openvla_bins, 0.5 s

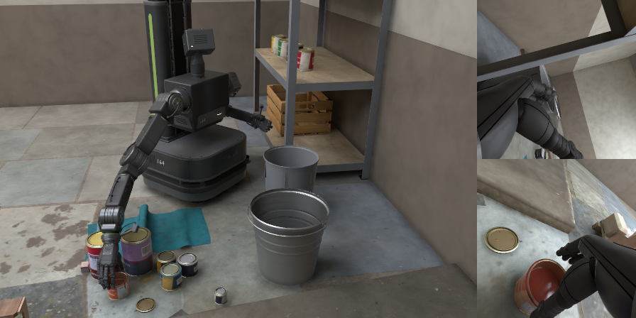R -409 395 1495, 11 91 40, -11 41 -90, 81, tips 12 -10 103, 18 88 105, 3 90 105, -11 90 102, -23 86 87. L 108 -191 2187, -44 -7 -89, -80 -42 43, 81, tips 13 10 103, 18 -89 104, 3 -89 105, -11 -90 102, -24 -88 86. Camera 1047, 0 -91 -41

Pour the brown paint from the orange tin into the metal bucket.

130 139 133 129 137 139 166 129 142 129 128 123 129 128 123 128 128 121 128 128 124 130 128 128 128 128 128 128 255 128 128 128 128 128 128 128 128 128 128 128 128 128 128 128
